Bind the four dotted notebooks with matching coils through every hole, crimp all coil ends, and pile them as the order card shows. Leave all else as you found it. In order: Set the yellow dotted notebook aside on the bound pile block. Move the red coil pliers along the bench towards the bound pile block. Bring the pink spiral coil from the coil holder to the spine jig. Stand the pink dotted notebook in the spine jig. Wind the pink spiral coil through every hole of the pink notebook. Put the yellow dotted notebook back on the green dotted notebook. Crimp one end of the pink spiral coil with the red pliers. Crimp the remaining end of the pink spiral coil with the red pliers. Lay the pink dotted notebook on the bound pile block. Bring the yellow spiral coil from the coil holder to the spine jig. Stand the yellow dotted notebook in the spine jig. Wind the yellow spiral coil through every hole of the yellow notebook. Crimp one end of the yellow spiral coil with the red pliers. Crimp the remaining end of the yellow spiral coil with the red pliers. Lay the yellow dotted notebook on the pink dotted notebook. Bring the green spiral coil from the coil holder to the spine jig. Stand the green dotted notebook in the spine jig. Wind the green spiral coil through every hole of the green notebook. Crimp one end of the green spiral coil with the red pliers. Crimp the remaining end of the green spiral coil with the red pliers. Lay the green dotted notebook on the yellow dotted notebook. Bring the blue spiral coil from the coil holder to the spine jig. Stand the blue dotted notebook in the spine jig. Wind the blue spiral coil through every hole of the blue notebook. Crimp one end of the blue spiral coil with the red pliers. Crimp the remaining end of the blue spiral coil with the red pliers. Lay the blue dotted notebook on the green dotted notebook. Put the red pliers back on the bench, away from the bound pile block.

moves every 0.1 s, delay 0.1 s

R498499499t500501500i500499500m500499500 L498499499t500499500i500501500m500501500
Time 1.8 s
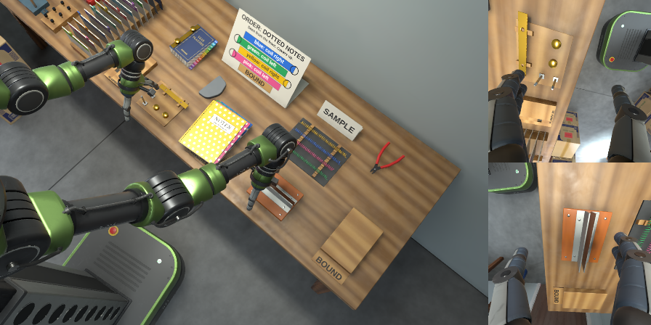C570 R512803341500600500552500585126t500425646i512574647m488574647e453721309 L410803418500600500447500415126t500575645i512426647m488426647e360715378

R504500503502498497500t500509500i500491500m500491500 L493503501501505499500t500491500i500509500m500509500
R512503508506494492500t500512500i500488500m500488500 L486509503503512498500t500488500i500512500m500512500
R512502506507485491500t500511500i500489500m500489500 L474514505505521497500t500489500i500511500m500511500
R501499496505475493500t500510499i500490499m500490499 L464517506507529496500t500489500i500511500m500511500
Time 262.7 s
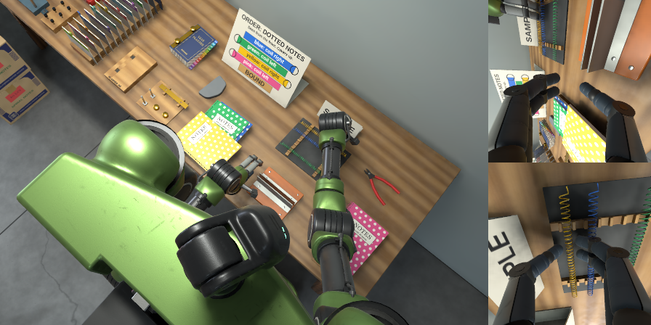C570 R573827389495600495434493425018t500482645i512517647m488517646e551747296 L505811360550564558458577451030t500524645i512477646m488477647e427759272

Rt500504500i500496500m500496500
Ri500495500
Rt500504500m500496500 L500499499
Ri500498499m500499499
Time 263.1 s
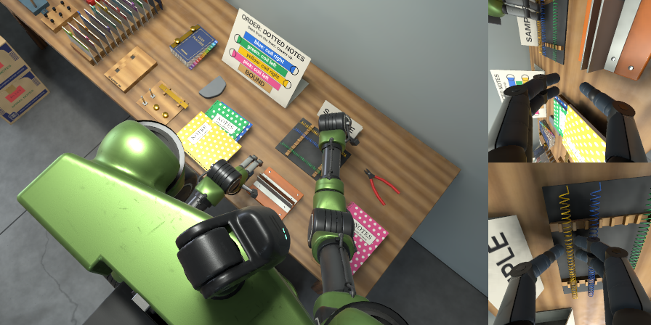C570 R573827390495600495434493425012t500485645i512514647m488514646e551747296 L505811360550564558458577451030t500524645i512477646m488477647e427759272

Rt500507498i500495498m500495499
Rt500511495i500491496m500492497
hold
Rt500509496m500492497
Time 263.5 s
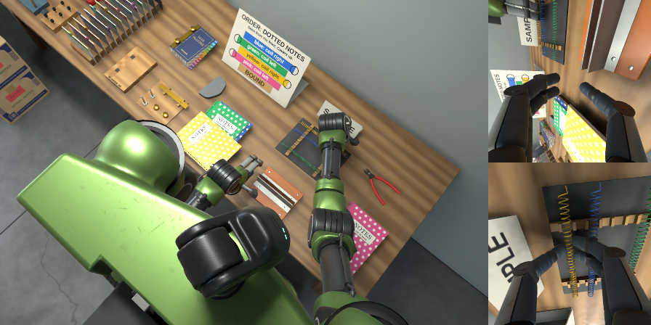C570 R573827389495600495434493425007t500487644i512512646m488512646e551747296 L505811360550564558458577451030t500524645i512477646m488477647e427759272

Rt500508497i500492497
hold
hold
R500491499
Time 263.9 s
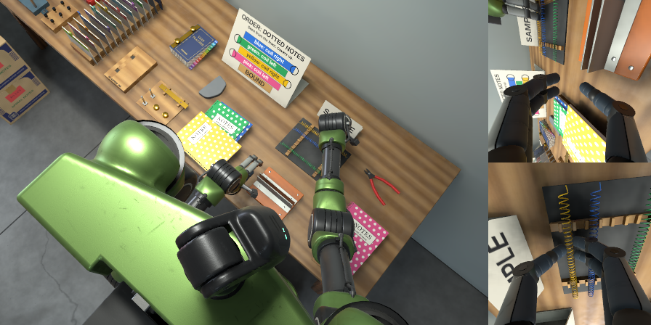C570 R573827389495600495434493425007t500487644i512512646m488512646e551747296 L505811360550564558458577451030t500524645i512477646m488477647e427759272

R500483499
R501474497
R502470492
R504466484
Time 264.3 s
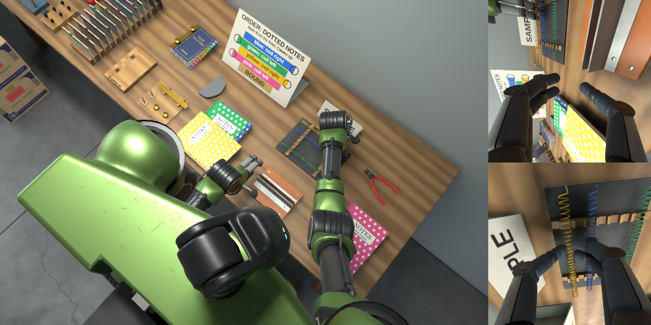C570 R573821389495600496434494425007t500487644i512512646m488512646e551750294 L505811360550564558458577451030t500524645i512477646m488477647e427759272

R505463478
R506466477
R505472480
R503482487
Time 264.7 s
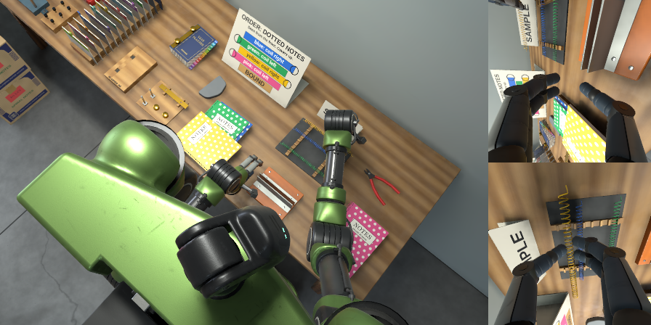C570 R575810383496600496434494425007t500487644i512512646m488512646e551755286 L505811360550564558458577451030t500524645i512477646m488477647e427759272

R501491493
hold
hold
hold
